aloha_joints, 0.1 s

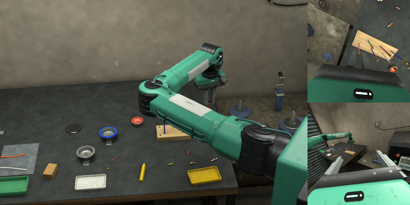R joints 29 22 -1 134 -92 73 -16, 467 -104 393, 29 96 -7, 96 -28 4, 110. L joints 75 79 -78 83 -92 87 -126, 536 636 142, 0 0 -100, -77 64 0, 16. Torso joints 655. Camera -932 -113 1280, 68 47 -57, 54 -84 -4
[1.308, 1.381, -1.363, 1.449, -1.611, 1.511, -2.198, 0.15, 0.501, 0.389, -0.017, 2.338, -1.606, 1.275, -0.286, 1.00, 0.655]

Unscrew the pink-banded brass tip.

[1.297, 1.378, -1.346, 1.445, -1.613, 1.519, -2.714, 0.15, 0.501, 0.389, -0.017, 2.338, -1.606, 1.274, -0.286, 1.00, 0.655]
